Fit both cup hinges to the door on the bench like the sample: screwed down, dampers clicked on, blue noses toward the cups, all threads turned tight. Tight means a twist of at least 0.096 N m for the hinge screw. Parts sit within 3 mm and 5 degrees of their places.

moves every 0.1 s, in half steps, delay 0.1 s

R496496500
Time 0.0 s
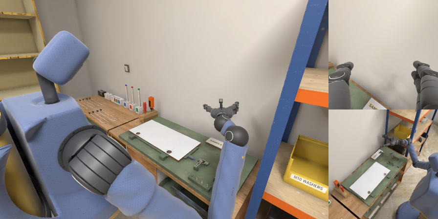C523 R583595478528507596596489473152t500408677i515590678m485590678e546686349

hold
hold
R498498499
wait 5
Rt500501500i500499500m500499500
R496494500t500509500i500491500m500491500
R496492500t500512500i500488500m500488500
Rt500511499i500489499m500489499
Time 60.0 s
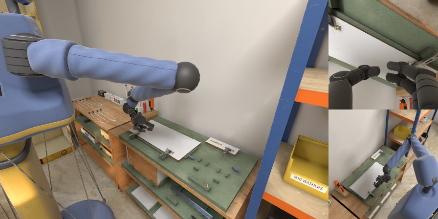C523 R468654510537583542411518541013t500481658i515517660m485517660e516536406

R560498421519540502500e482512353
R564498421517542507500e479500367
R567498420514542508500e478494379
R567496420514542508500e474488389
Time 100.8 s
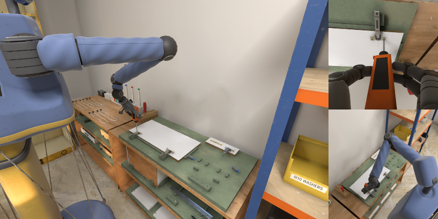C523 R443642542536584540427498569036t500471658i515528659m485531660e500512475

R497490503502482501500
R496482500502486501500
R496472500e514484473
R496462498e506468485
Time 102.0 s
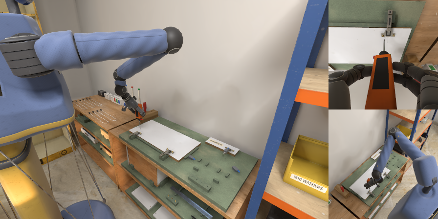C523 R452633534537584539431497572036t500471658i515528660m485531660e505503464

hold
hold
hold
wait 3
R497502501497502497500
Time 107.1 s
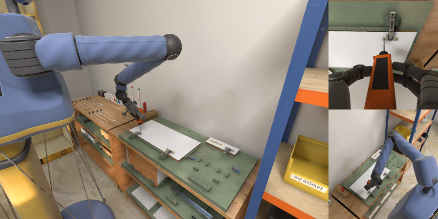C523 R452642534538585536432499573036t500471658i515528659m485530659e504510466

R498498499500498500500
R498494499501490498500
R497490501501482498500e520496454
R497484501500486500500
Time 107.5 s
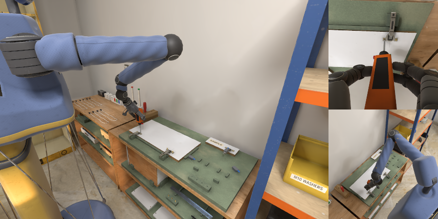C523 R453642534537585538429499570036t500471658i515529660m485531660e506511463

R498474499500492500500
R496460500
R499448497500500500500
R517452481500506500500
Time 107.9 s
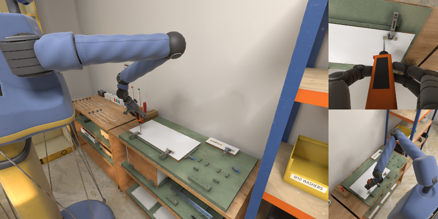C523 R453637534534585541424499565036t500471658i515528660m485531660e508507458

R539466460498510499500e518466442
R556480441497514501500e525476421
R566490432499516502500e529486402
R571494430500518500500
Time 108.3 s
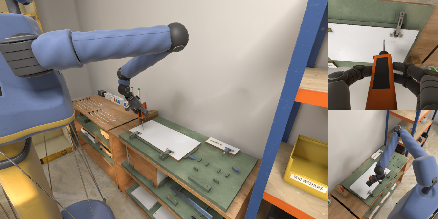C523 R460630526536585538428499569036t500471658i515528660m485531660e511499448

R569492430498518499500
R569492431498518499500e520496391
R569494431498518499500e517496390
R571494430500518500500e513498384
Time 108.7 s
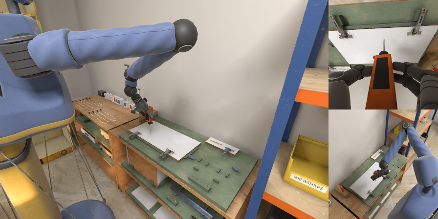C523 R475629511540585533437499578036t500471658i515528660m485531660e515498427

R571492430500518500500e508500384
R569492430501516498500e503498386
R567492431499516497500e499508384
R562494437499516497500e497534381
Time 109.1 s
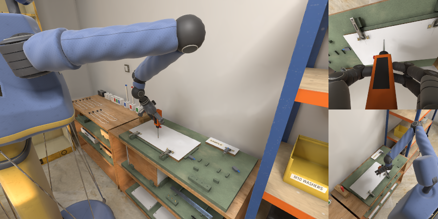C523 R491629496544585528448499585036t500471658i515528660m485531660e517497404

R556496446501514498500e493538388
R539506460501510498500
R520512478501506498500
R505522493
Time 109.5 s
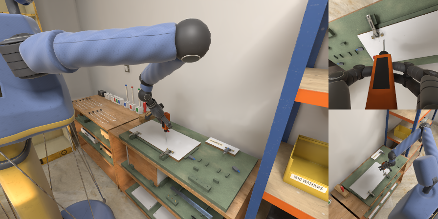C523 R503629484547585524456499590036t500471658i515528660m485531660e516502384

R498526499
R496516500
hold
hold
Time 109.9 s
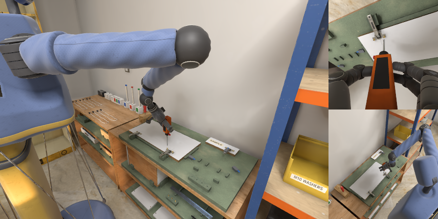C523 R505634483548585523457499590036t500471658i515528660m485531660e516506383

R496496500
hold
hold
hold
hold
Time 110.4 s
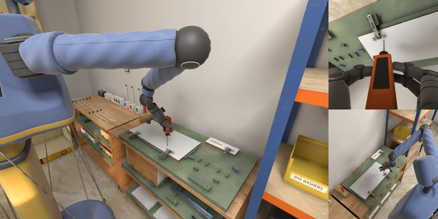C523 R505634483548585524457499590036t500471658i515528660m485531660e516506383

R496500500499500502500
R496504498501500503500
R498508499501500503500
R497508501
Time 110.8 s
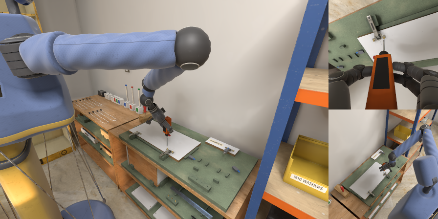C523 R505636482547585524457498590036t500471658i515528660m485531660e516507382

R495508502
R496508500
R497510501
R497508501
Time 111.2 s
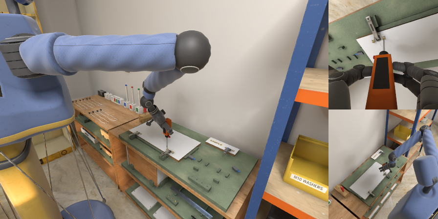C523 R505639483546585524457498590036t500471658i515528660m485531660e516509381

R496506500
hold
R496506500
hold
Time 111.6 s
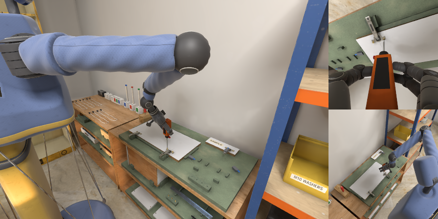C523 R505639483547585524457498590036t500471658i515529660m485531660e516510381

hold
hold
R496506500
R494508499
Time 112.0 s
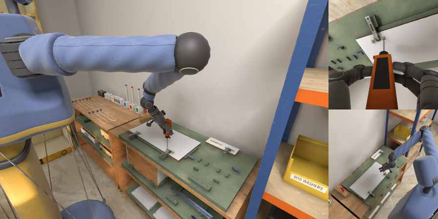C523 R505640483547585524457498590036t500471658i515529660m485531660e516511381

R494508499i500479490m500478491
R496508500e500524480
R496510500e498534475
Re496534474
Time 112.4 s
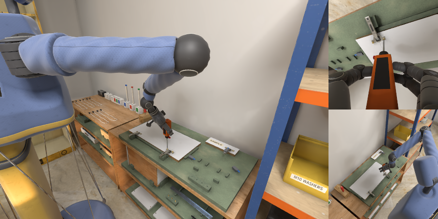C523 R505640483547585524457498590036t500471657i515529660m485531660e516512380

R496510498
hold
hold
R496510500
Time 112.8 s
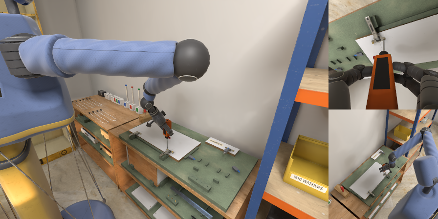C523 R505640483546585524457498590036t500471657i515529660m485531660e516515379

hold
hold
R496510498
hold
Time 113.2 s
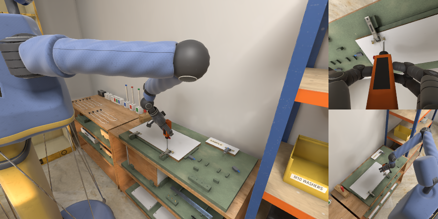C523 R505641483546585524457498590036t500471657i515529660m485531660e516516379

hold
R496510500
hold
hold
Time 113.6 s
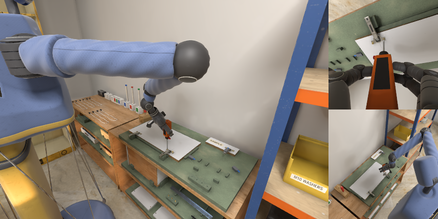C523 R505641483546585524457498590036t500471657i515529660m485531660e516516378

Ri500480490m500477490
hold
hold
hold
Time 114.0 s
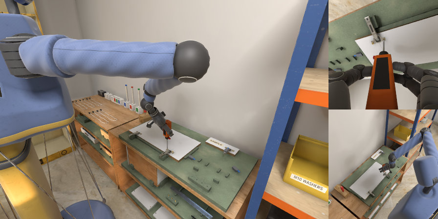C523 R505642483546585524456498590036t500471657i515529660m485531660e516516379

hold
hold
hold
hold
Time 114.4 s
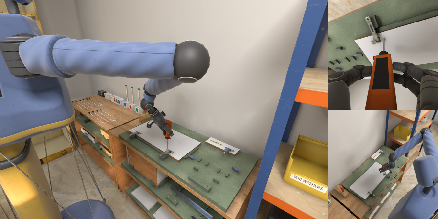C523 R505642483546585524456499590036t500471658i515528659m485531660e515516378

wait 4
R496500498500500500500
R496496500500498500500
R496492500502490501500
R496488500502482501500
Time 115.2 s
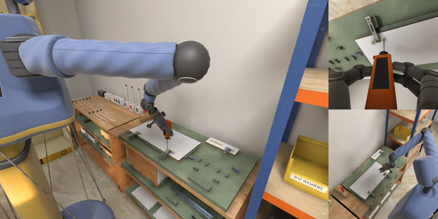C523 R505642483545585525454499589036t500471658i515528660m485531660e515516377

R496480498501484498500
R496474500
R497462501e496478485
R501456498499502502500e496470485
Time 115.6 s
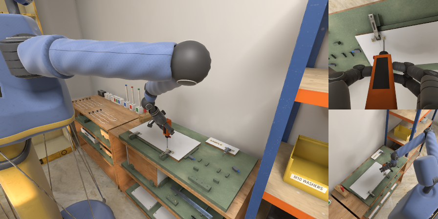C523 R505638483544585529446498584036t500471658i515528660m485531660e514516370

R514462487500508500500e492476477
R524478473500516500500e493490475
R532488466500520500500e495492476
R532496466500520500500e494496478
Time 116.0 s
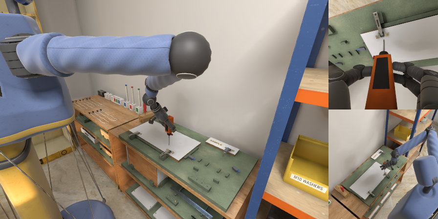C523 R509632479545585526453498588036t500471658i515528660m485531660e513511367

R524504475500514500500e496500483
R512512488498508499500e497512492
R503506497e502510496
Re500502496
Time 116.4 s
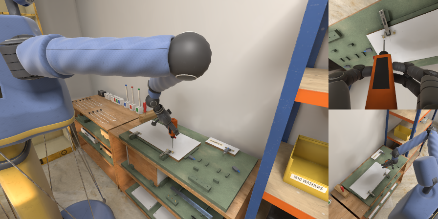C523 R514634474547585522461498592036t500471658i515528660m485531660e512511365

hold
hold
hold
hold
hold
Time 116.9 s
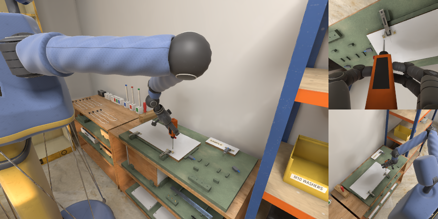C523 R514634474548585522461498592036t500471658i515528660m485531660e512511365

R496500498499500502500
R494506498
R496510498
R498510499
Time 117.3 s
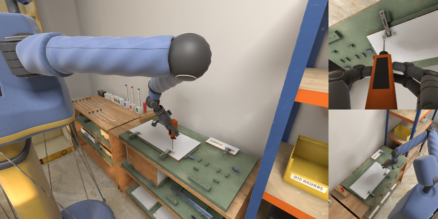C523 R513636474547586522461498592036t500471658i515528660m485531660e512511365

R497508501
R496508500
R496508500
R496508500
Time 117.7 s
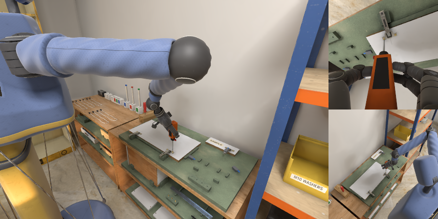C523 R514639474547586522461498592036t500471658i515528660m485531660e512513365

R496506500
hold
R498506499
hold
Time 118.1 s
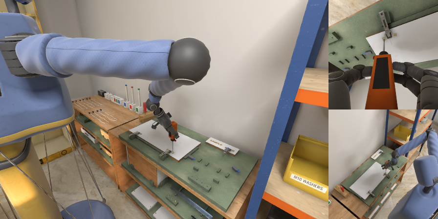C523 R514639474547586522461498592036t500471657i515528660m485531660e512514365

hold
R496504500
hold
R496504500
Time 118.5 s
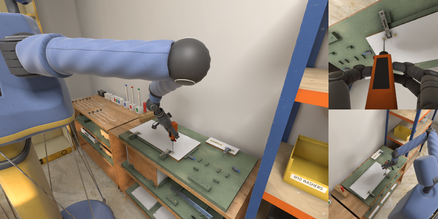C523 R514640474547586522461498592036t500471657i515528660m485531660e512515365

R496506500
R496508500
hold
R496508498
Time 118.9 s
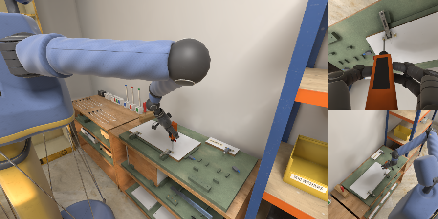C523 R514640474547586522461498592036t500471657i515528659m485531660e512515365

hold
R496508498t500524487i500480491m500478491
R496508500
R496508500
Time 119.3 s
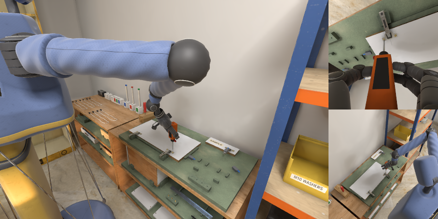C523 R514641474547586522461498592036t500471657i515528659m485531660e512515365

R496508500
R496508498
R496508498
R496508500
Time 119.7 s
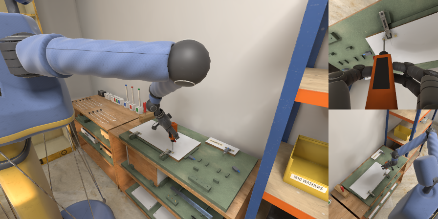C523 R514641474547586522461498592036t500471657i515528659m485531660e512515365

R496508500
R496508500e501502498
R496508498
R496508498
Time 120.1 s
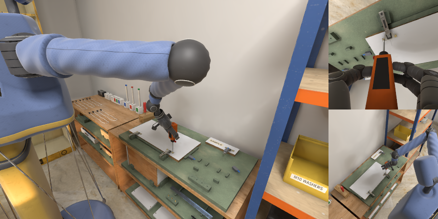C523 R514642474547586522461498592036t500471657i515528659m485531660e512515365

R496508498
hold
hold
hold
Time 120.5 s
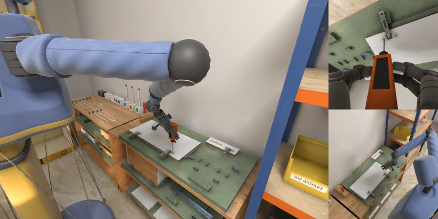C523 R514642474547586522460498592036t500471657i515528659m485531660e512515365

hold
hold
hold
hold
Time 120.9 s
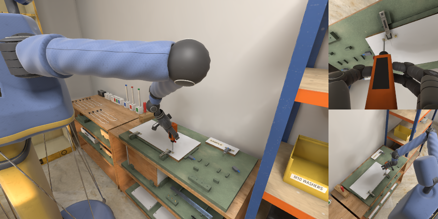C523 R514642474547586522459498591036t500471658i515528659m485531660e512515365

hold
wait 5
R496502498500502500500
R496496500500498500500
R497494501500490500500
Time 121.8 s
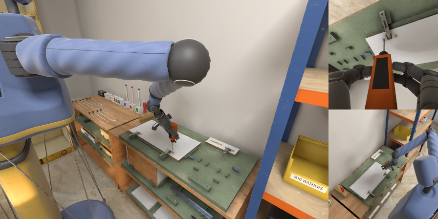C523 R514642474546586522459498591036t500471658i515528659m485531660e512515365

R497490501500482500500
R496482498500486500500
R496470500
R497456503500498500500
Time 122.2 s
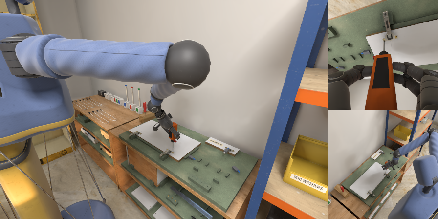C523 R514641474544586526451498587036t500471658i515528660m485531660e510515358

R495444507e496472489
R490448524500500500500e507468518
R485456550e518472555
R477476579e526482596
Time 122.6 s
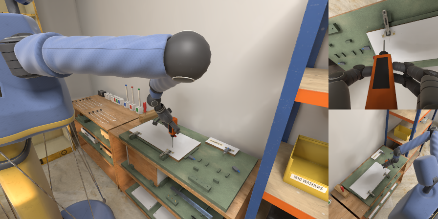C523 R513631476544586527450498587036t500471658i515528660m485531660e510510359

R473488599500498500500e530490617
R470494607e526494627
R470494605498498499500e519496628
R469494604e511500622
